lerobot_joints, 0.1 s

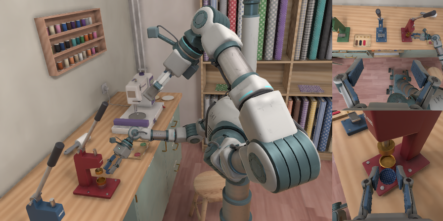R joints 41 11 -34 72 -112 57 -46, 621 27 90, 33 78 -54, 92 -40 -1, 36. L joints 42 130 31 117 -44 94 44, 203 308 644, 68 3 -73, 7 -100 2, 96. Torso joints 426. Base. Camera -69 895 881, 35 -84 -42, -93 -35 -7
{"right_j1.pos": 41.1, "right_j2.pos": 11.0, "right_j3.pos": -34.2, "right_j4.pos": 72.0, "right_j5.pos": -111.8, "right_j6.pos": 57.3, "right_j7.pos": -45.6, "right_grip.pos": 38, "left_j1.pos": 41.8, "left_j2.pos": 129.8, "left_j3.pos": 31.4, "left_j4.pos": 117.0, "left_j5.pos": -43.9, "left_j6.pos": 93.6, "left_j7.pos": 43.9, "left_grip.pos": 100, "t1.pos": 425.9, "forward.pos": 0.0, "left.pos": 0.0, "turn_left.pos": 0.0}

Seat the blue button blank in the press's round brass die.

{"right_j1.pos": 41.6, "right_j2.pos": 10.2, "right_j3.pos": -34.5, "right_j4.pos": 70.8, "right_j5.pos": -112.0, "right_j6.pos": 57.0, "right_j7.pos": -45.8, "right_grip.pos": 34, "left_j1.pos": 41.8, "left_j2.pos": 129.7, "left_j3.pos": 31.3, "left_j4.pos": 117.0, "left_j5.pos": -43.9, "left_j6.pos": 93.6, "left_j7.pos": 43.9, "left_grip.pos": 100, "t1.pos": 425.9, "forward.pos": -0.1, "left.pos": 0.1, "turn_left.pos": 0.0}
